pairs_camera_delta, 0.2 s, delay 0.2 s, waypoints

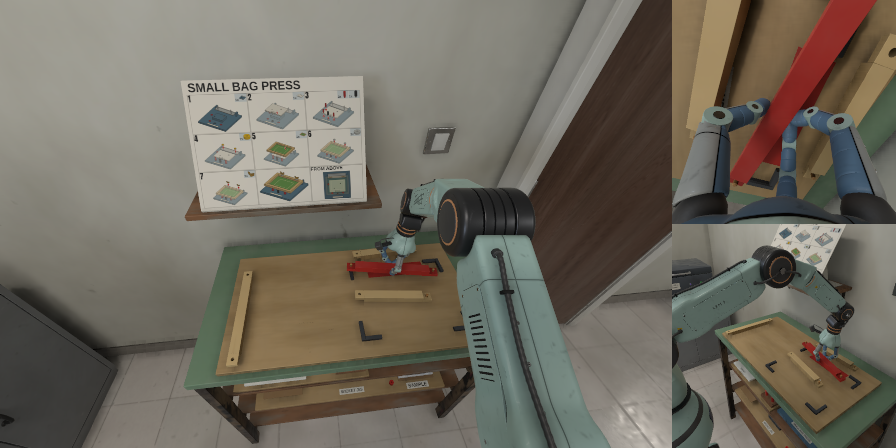R 188 140 877, -14 79 60, 6 -60 80, 20, tips 0 -26 147, 7 13 141, -7 13 141. Base. Camera 741, 0 -75 -66

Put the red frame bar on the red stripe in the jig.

position x=+19 y=-9 z=+24 rotation rx=+0.3 ry=-7.5 rz=-6.5 grip=-14 thumb thumb_x=+0 thumb_y=+24 thumb_z=-11 index index_x=-9 index_y=-14 index_z=-8 middle middle_x=+9 middle_y=-14 middle_z=-8 | base forward=-1 left=+0 turn_left=+0.0
